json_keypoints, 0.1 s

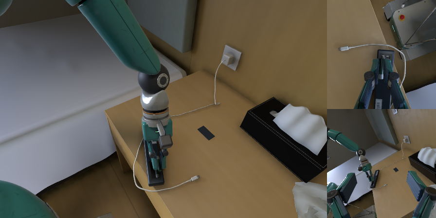R 579 -258 844, 23 97 -8, 88 -24 -41, 96. L 455 118 595, -18 -36 -91, -92 39 3, 9. Camera 316 -91 1058, 41 57 -71, 82 -57 2
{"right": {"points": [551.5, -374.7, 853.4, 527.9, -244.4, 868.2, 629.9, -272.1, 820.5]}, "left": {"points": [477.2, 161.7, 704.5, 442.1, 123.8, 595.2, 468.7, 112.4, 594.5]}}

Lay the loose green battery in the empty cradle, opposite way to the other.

{"right": {"points": [551.4, -374.5, 853.6, 527.9, -244.2, 868.3, 629.9, -272.0, 820.7]}, "left": {"points": [463.4, 165.6, 691.2, 427.4, 128.8, 582.0, 451.4, 117.6, 581.1]}}
